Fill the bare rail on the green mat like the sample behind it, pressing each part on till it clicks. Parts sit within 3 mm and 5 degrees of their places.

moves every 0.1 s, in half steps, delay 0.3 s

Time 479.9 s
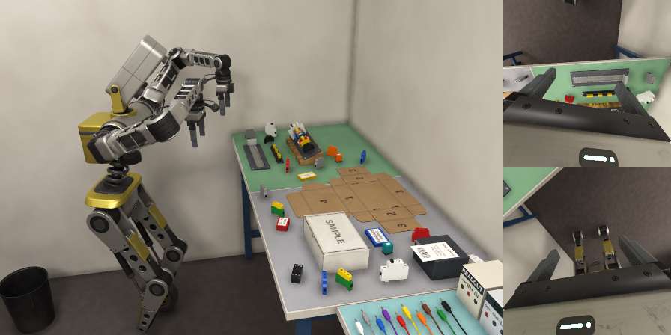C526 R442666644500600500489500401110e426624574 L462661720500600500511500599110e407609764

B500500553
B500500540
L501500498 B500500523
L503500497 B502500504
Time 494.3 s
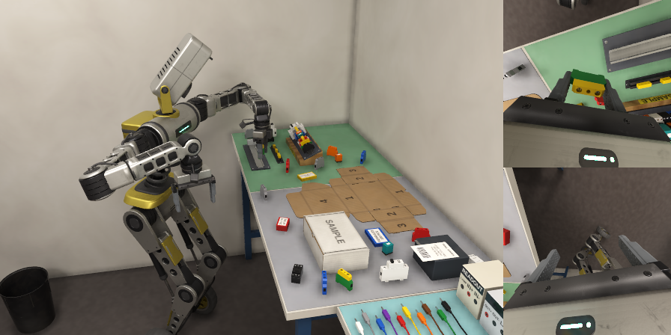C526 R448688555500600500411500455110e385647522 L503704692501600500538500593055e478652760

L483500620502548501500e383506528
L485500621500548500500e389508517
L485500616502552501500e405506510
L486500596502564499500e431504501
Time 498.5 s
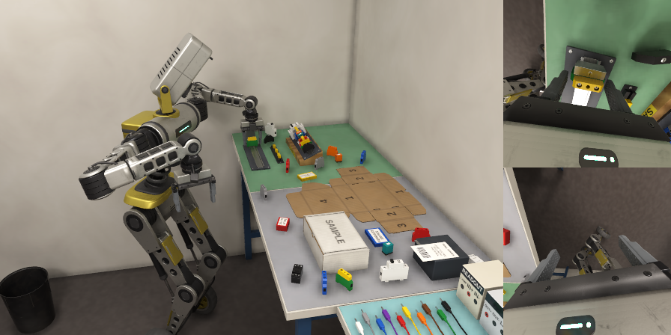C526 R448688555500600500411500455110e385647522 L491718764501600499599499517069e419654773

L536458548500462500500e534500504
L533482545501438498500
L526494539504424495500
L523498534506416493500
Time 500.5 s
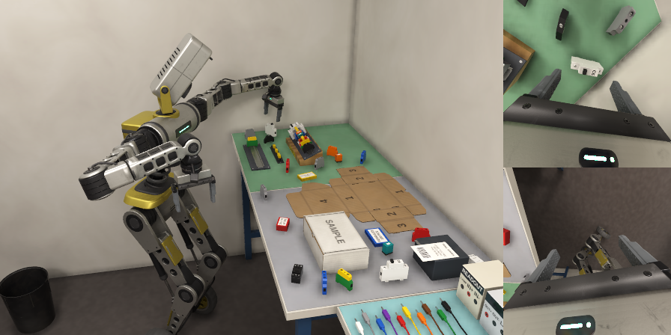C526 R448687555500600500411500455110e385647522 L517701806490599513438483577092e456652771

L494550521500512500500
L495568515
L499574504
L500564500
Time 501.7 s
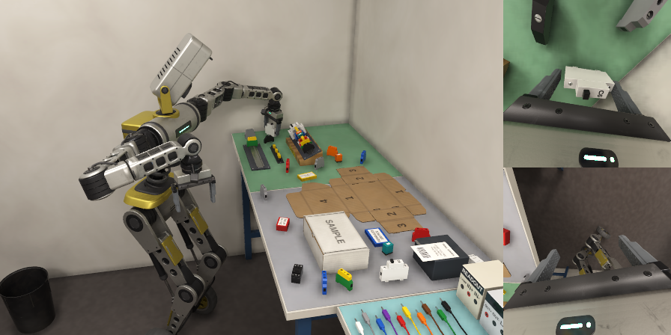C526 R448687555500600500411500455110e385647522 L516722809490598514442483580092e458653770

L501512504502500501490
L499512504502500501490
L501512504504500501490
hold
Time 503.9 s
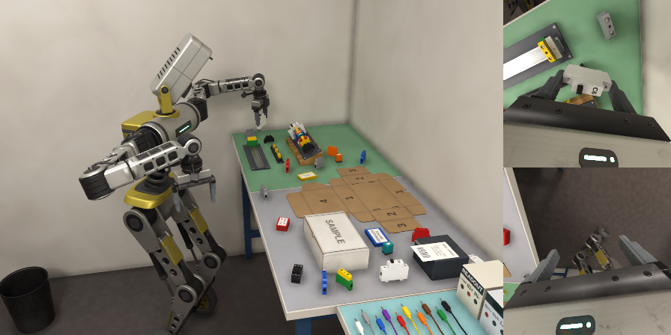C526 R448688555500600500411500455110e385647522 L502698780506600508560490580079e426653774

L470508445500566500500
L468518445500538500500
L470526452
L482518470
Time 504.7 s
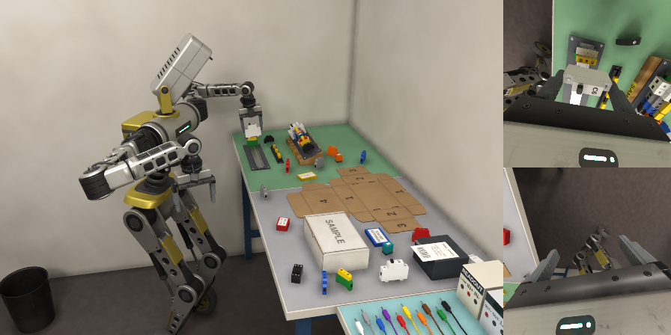C526 R448687555500600500411500455110e385647522 L492703760509600501598491516079e416654773

L500502500499500502500
L501514502500500506500
L501530504499500510500
L499542504499500512500e520500502
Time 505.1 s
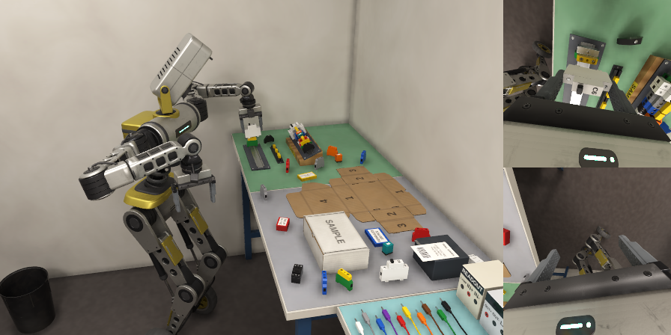C526 R448687555500600500411500455110e385647522 L492703760509600501598491517079e416654773

L497548503499502512500e518504503
L498544501e516504501
L499538502499500502500
L499528502
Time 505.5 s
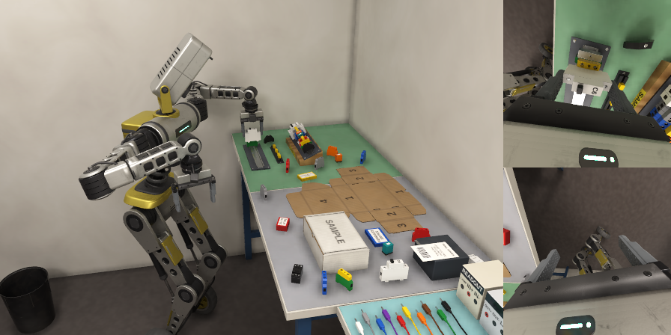C526 R448687555500600500411500455110e385647522 L492710761501600500599499516079e419653773

L500522500
L500524500
L500530500
L500532500
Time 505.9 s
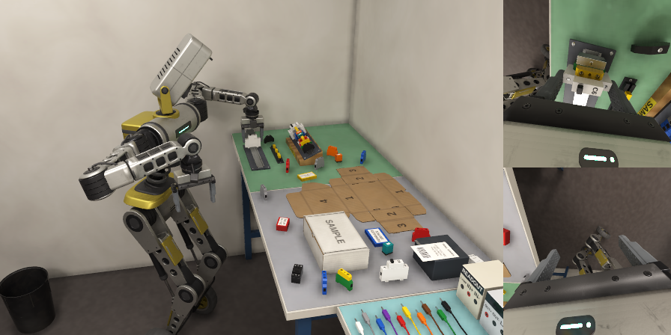C526 R448687555500600500411500455110e385647523 L491717761499600500599501516079e422654774

hold
hold
hold
L500514500
L500498500
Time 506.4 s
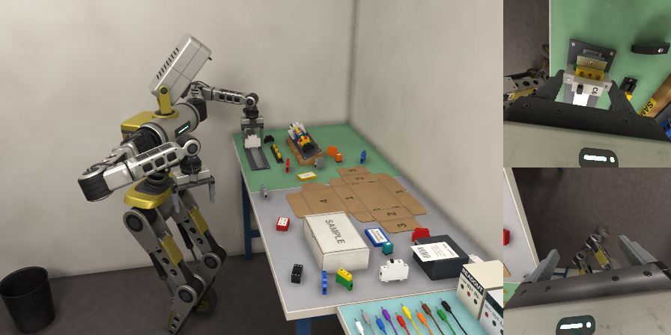C526 R448688555500600500411500455110e385647522 L491717761499600500599501516079e422653774

L501496498
hold
hold
hold
L501496498500500500514
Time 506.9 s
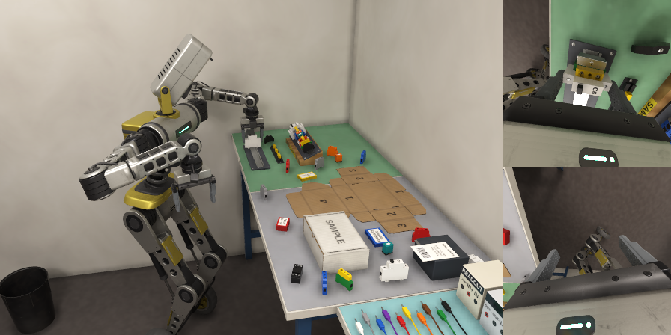C526 R448688555500600500411500455110e385647522 L491717761499600500599501516079e421653774

hold
hold
hold
L499496502
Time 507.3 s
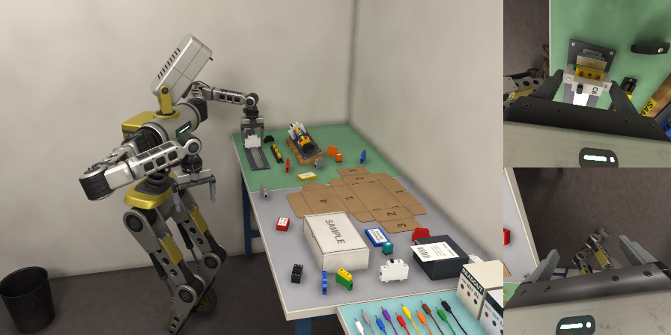C526 R448687555500600500411500455110e385647522 L492717761499600500599501516093e421653774

L499472502e496508499
L500446500
L500426500501500498500
L500418500
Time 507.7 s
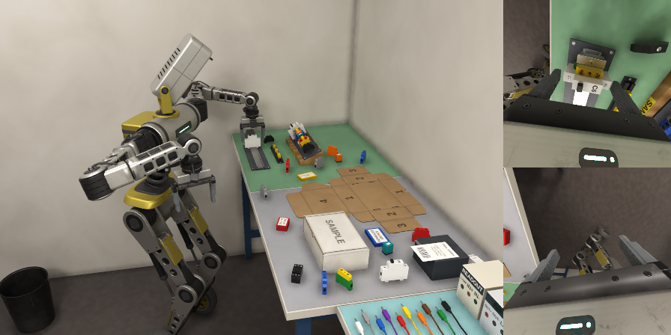C526 R448687555500600500411500455110e385647522 L491715761499600500599501516093e421653774

L500430500
L500450500
L500474500
hold
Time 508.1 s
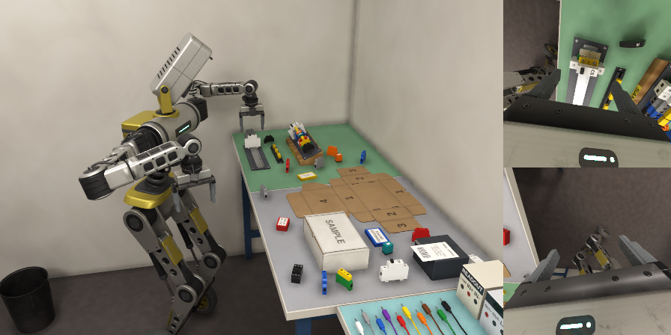C526 R448688555500600500411500455110e385647522 L491699761500600500599500516093e421653774

L500500500
hold
B500500499
B500500489
B500500472
R498500499 L502500499 B500500456
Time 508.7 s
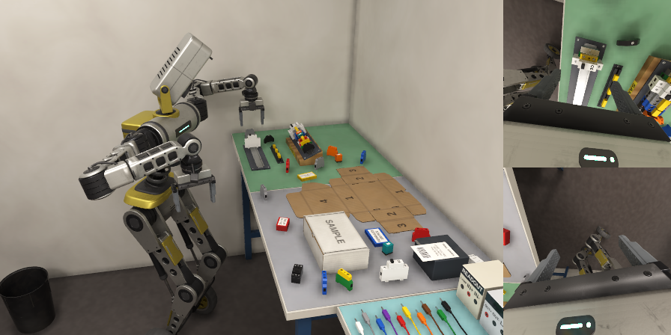C526 R448687555500600500411500455110e385647522 L491694761500600500599500516093e422652774

B500500448
R498500500 L500500498 B500500450
B500500462
B500500481
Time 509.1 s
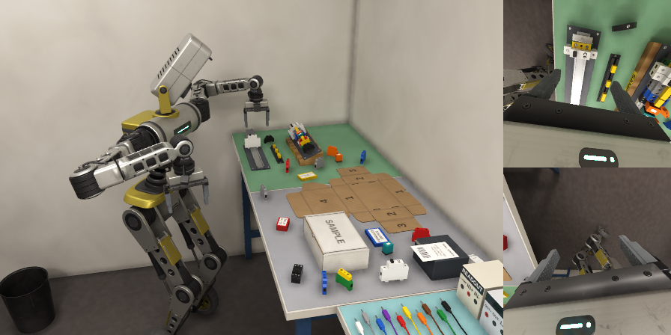C526 R440687552500600500408500462110e375647524 L500694754500600500600500508093e431652772

R502500500 L500500502 B503500492
L500500504 B510500488
B520499475
L502500496 B529499462
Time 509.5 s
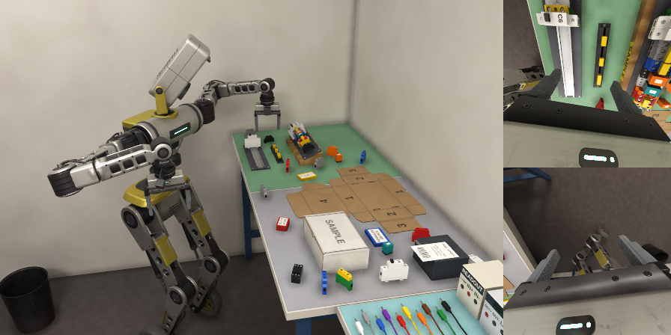C526 R428687548500600500404500473110e360647528 L511694741500600500600500497093e446652767

B537499451
B544498442
L502500498 B550497435
R498502498 L502500496 B554496429
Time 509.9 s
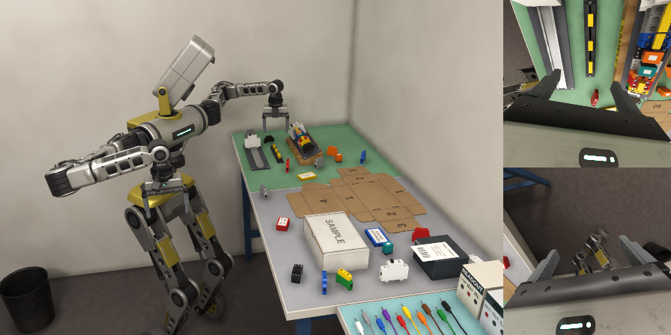C526 R427687542500600500402500480110e358647527 L523694729500600500599500490093e459652760

B556496426
B556496425
B555496427
B553496430
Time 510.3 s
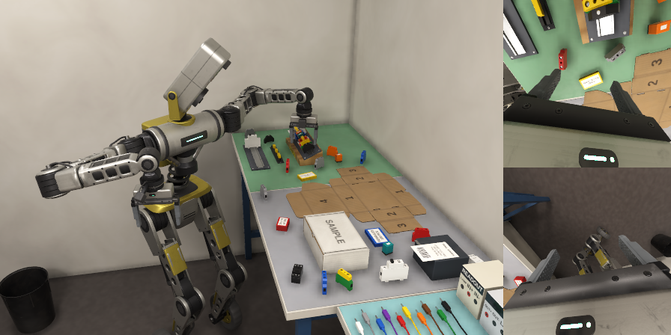C526 R422687526500600500400500499110e351647525 L553694691500600500595500470093e497652733

B549497435
B544498442
B537498451
R500500500 L499500503 B529499461
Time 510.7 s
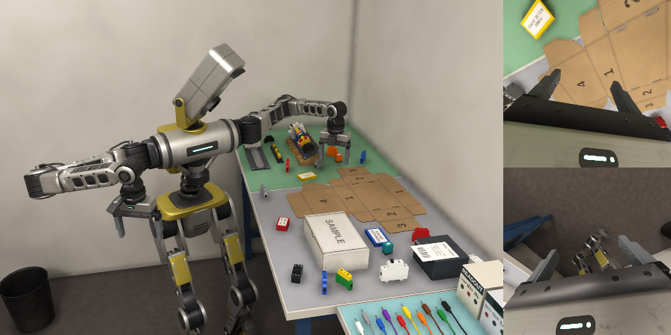C526 R412688509500600500402500522110e343647525 L578694640500600500586500449093e532652694

B520499473
R501498502 B511500486
L499500506
R501498502
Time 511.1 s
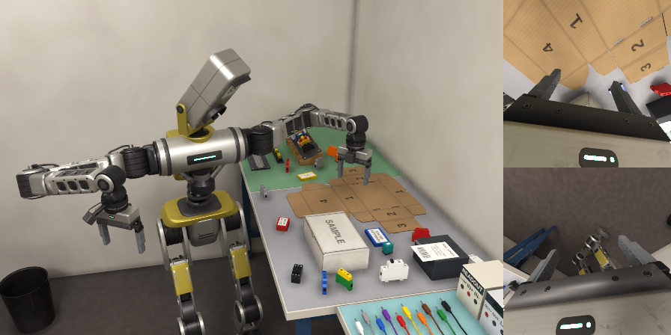C526 R403688499500600500407500537110e337647525 L587694602500600501577500437093e551652663

hold
hold
hold
hold
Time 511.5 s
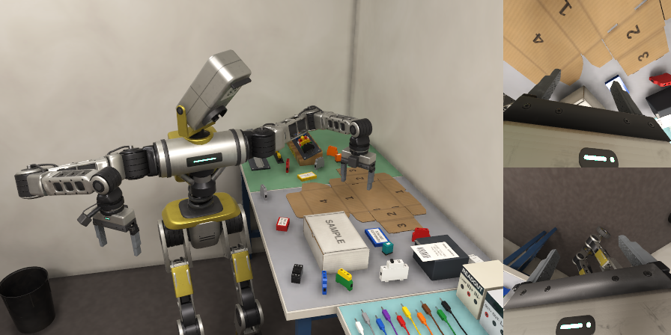C526 R402687498500600500408500539110e337647525 L588694597500600500576500435093e553652659

L504504459500490500500
L508506415500478500509
L511510387500470500500
L512510377500468500500
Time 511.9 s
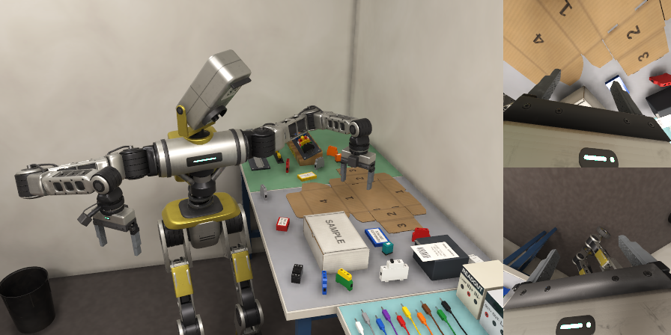C526 R402687498500600500408500539110e337647525 L588694597500600500576500435093e553652659

L510510374500468500500
L510510371499466498500
L511510372499466498500
L511510372499466498500
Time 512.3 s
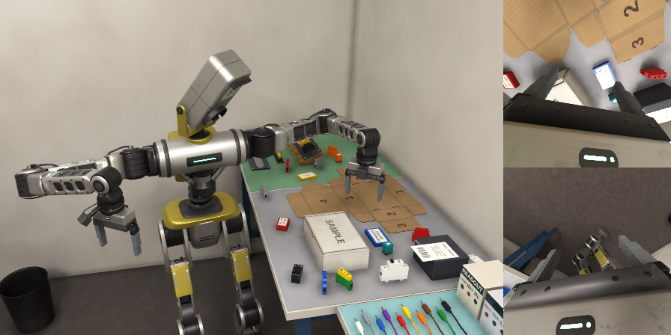C526 R402687498500600500408500539110e337647525 L591696575500600500587500451102e567651642

L513508371499466498500e519506377
L513508371499468498500e506502376
L514508373499468498500e493502375
L512510377499468498500e482500375
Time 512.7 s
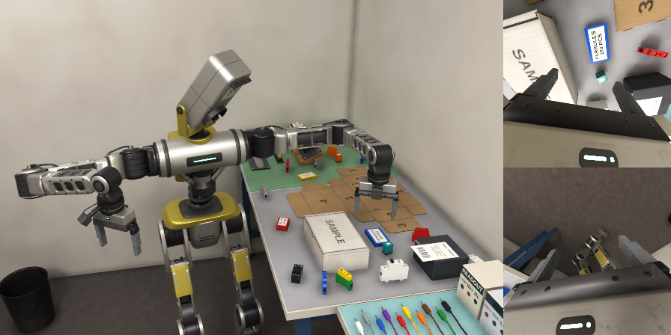C526 R402687498500600500408500539110e337647525 L594698546500600501597500476102e577652615

L510506395499472498500
L509504420499478498500
L507502457
hold
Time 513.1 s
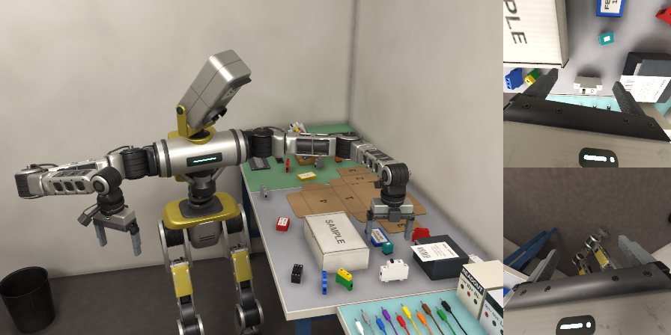C526 R402688498500600500408500539110e337647525 L597701518500600501600500501102e577653587

L503498501497500499500
hold
L503504501
L509526499500498500500
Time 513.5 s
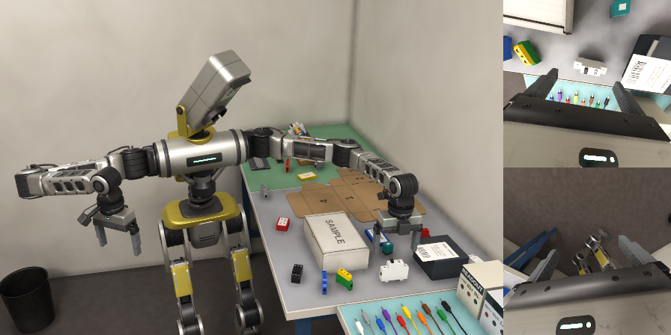C526 R402687498500600500408500539110e337647525 L598701507500600501599500510102e573653574

L513552498
L509568496500498500500
L504572499
L500564500
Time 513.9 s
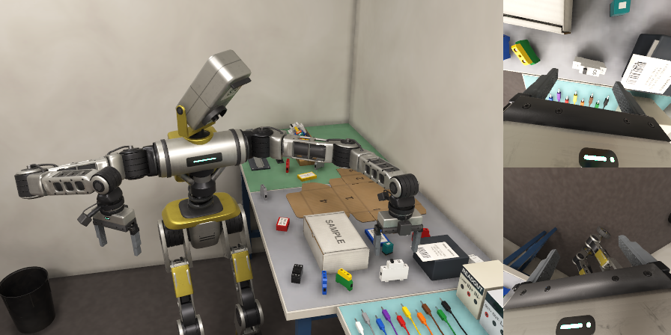C526 R402687498500600500408500539110e337647525 L599703507500600500599500511102e573654574

L500550500
L500526500
hold
hold
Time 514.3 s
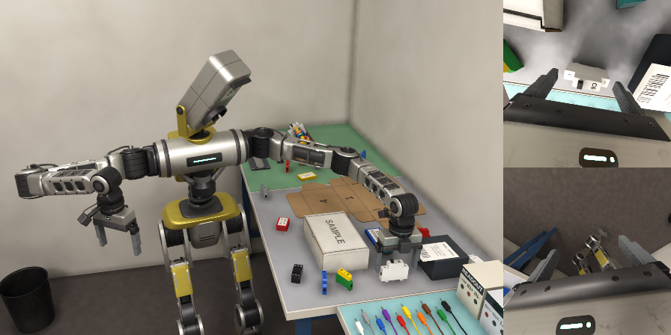C526 R402687498500600500408500539110e337647525 L600718507500600500599500512102e572660573

L500500500500500500460
L500500500500500500460
L500500500500500500460
L500500500500500500460
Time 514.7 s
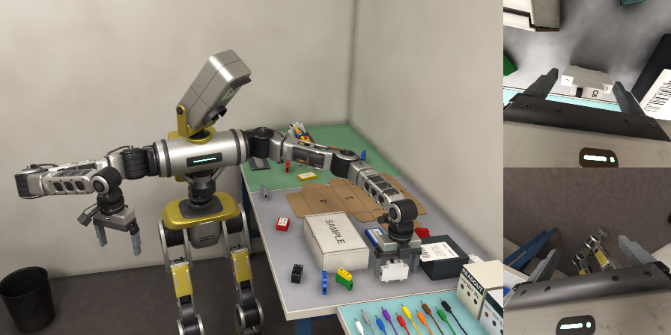C526 R402687498500600500408500539110e337647525 L600722507500600500599500512102e572661573

L500500500500500500490
L500500500500500500490
L500500500500500500490
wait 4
L500458500
L500414500e506458506
L500384500
L499378503
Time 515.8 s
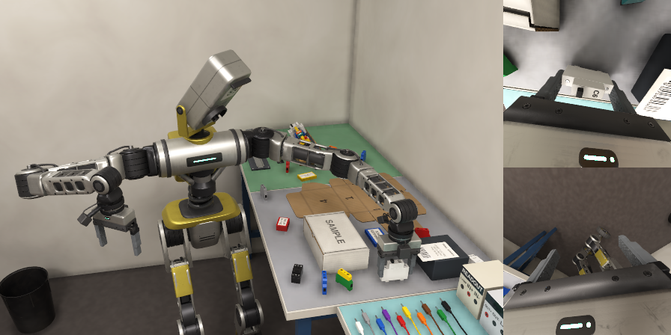C526 R402687498500600500408500539110e337647525 L600722507500600500599500512079e572661573

L500394500
L500418500
L500456500
L500486500
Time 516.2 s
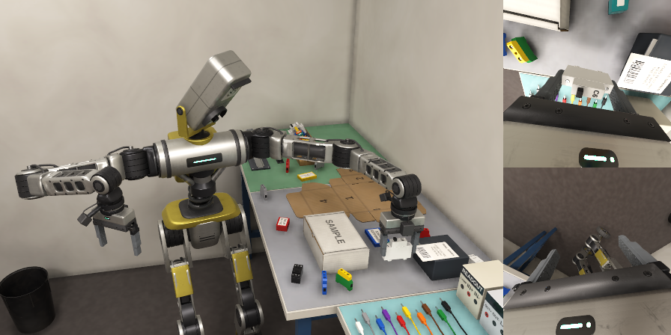C526 R402687498500600500408500539110e337647525 L600699507500600499599500512079e573652573

L500500500
hold
hold
hold
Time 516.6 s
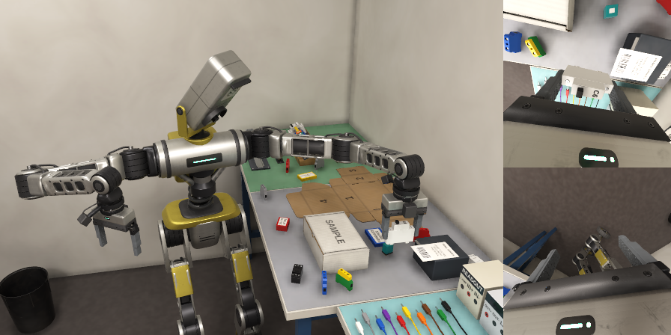C526 R402687498500600500408500539110e337647525 L600688507500600500599500512079e572647572

B497500503
B489500512
B478499525
L502498506 B468499538
R501498502 B458498549
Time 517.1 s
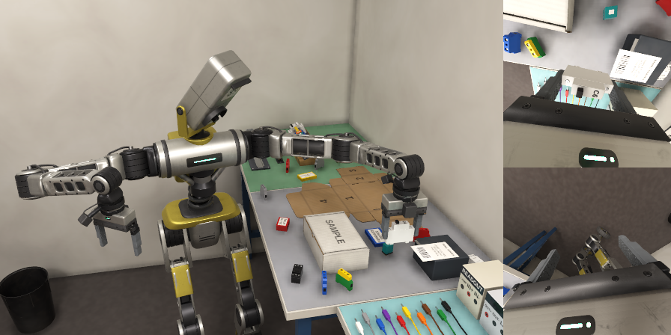C526 R403688498500600500408500539110e337647525 L601688508500600500599500513079e572647572

L502498503 B450498559
B444497566
B440496571
L498498501 B437495573
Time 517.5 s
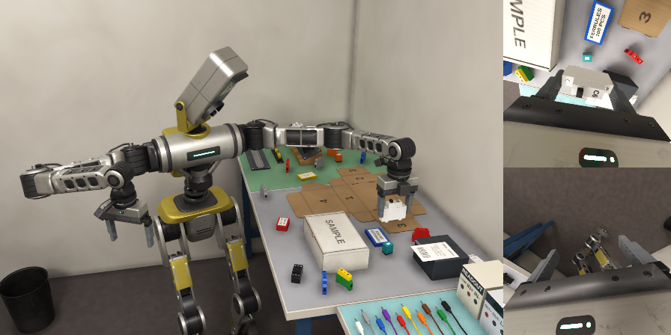C526 R411687509500600500403500524110e342647526 L605688550500600500596500528079e566647610

R500500500 B437496573
B440496571
B444496567
B449497560
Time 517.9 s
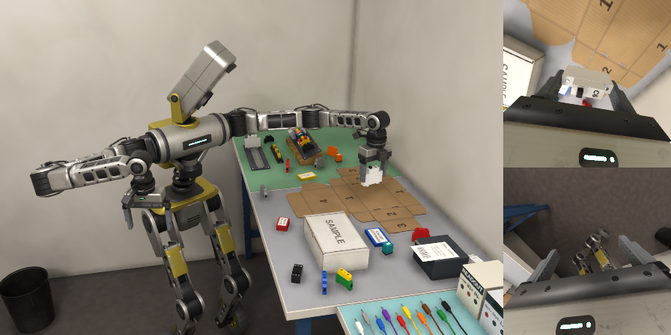C526 R418687526500600500400500505110e347647528 L601688604500600500589500546079e554647649

R498502498 B457498551
L500500498 B466498541
R500502498 B476499529
L500500494 B487500515
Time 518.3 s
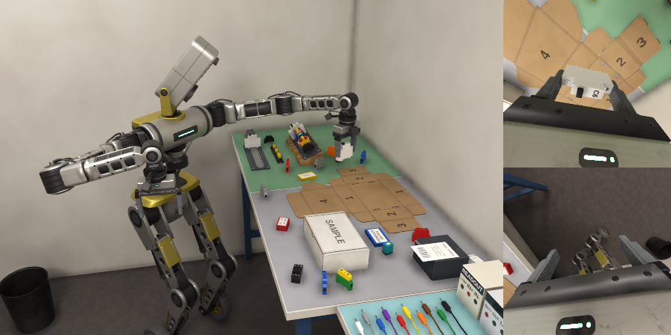C526 R422687544500600500401500485110e352647532 L586688657501600499578500563079e530647693

R498500498 L502500494 B497500508
B501500516
R502500498 L502500500 B501500533
L500500506 B500500549
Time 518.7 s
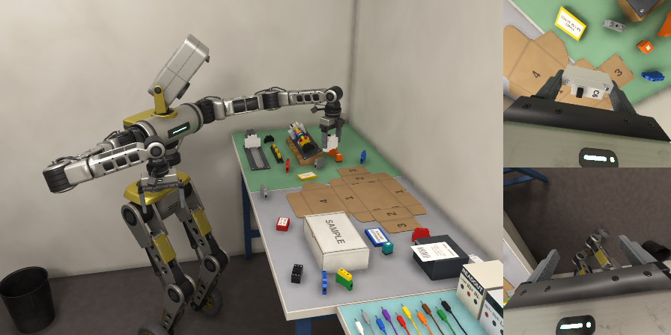C526 R423687551500600500403500477110e354647534 L577688676501600500573500569079e516647711

L499500506 B499500557
R502500500 L500500502 B499500558
B500500550
B500500536
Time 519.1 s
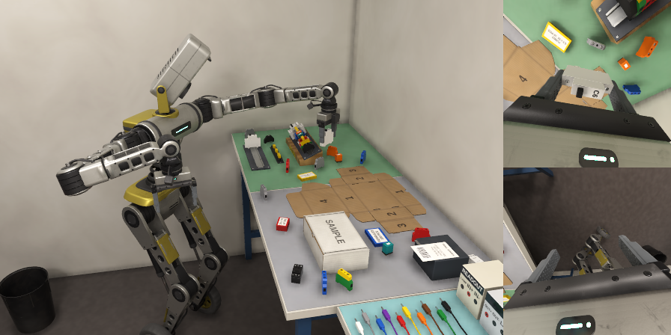C526 R435687553500600500406500466110e366647530 L574688695500600500564500576079e511647720

R498502499 B500500518
L499498496
L500498494
R499500497
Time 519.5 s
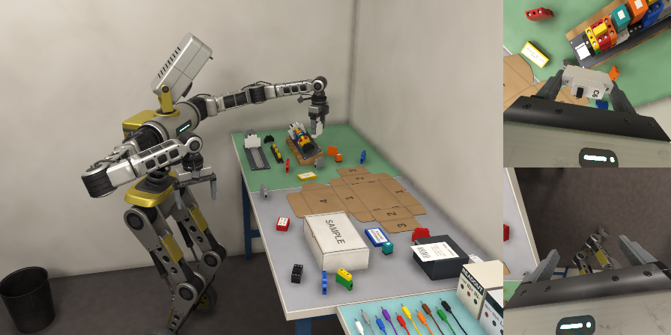C526 R449687559500600500411500454110e386647526 L567688718500600500553500585079e499647736

hold
hold
hold
L483472509
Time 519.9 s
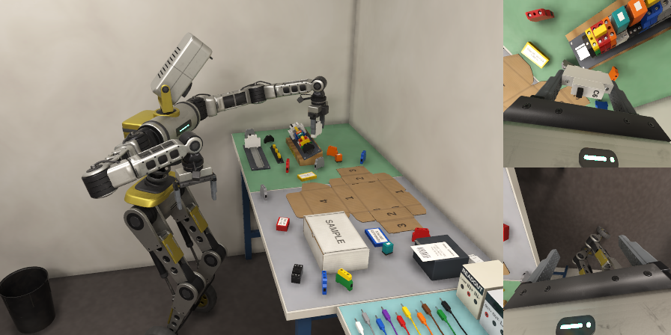C526 R448687559500600500411500454110e386647526 L568688718500600500554500584079e499647737

L460448521500502500500
L430456537500514500500
L405478550500528500500
L395492558499540502500
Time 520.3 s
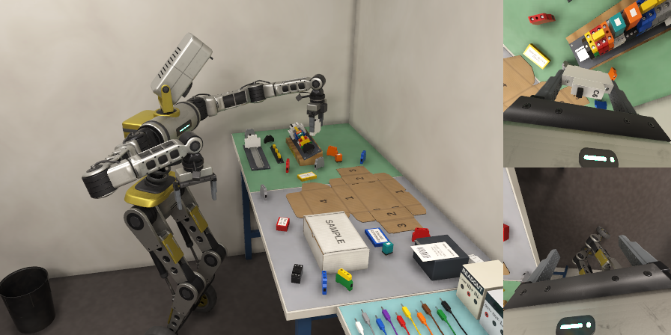C526 R449687559500600500411500454110e386647526 L563682720501600500554499584079e497646741

L392498559499546502500
L390500558499544502500
L390500558499538502500
L390500558499536502500
